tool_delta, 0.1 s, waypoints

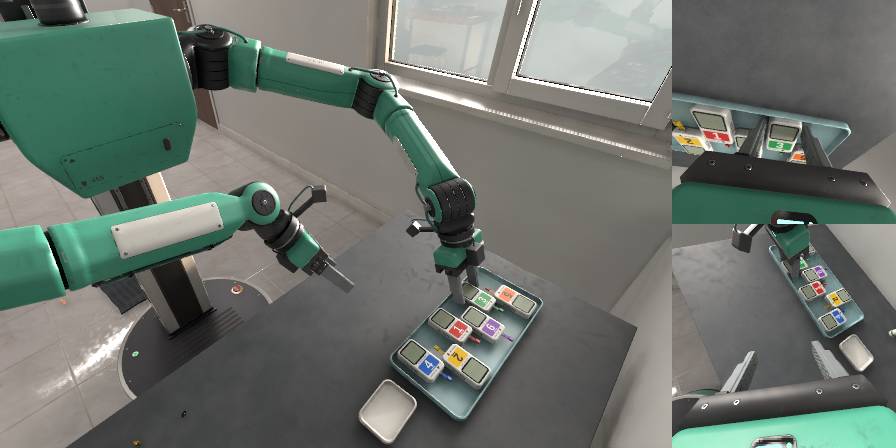R -7 478 443, 64 77 1, 36 -29 -88, 80. L 265 568 476, 27 93 -26, 70 -1 71, 51. Camera 589, -1 63 78, 100 2 0

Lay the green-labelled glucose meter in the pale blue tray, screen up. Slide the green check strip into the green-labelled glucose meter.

R500500500500501500500 L491499469500500501500
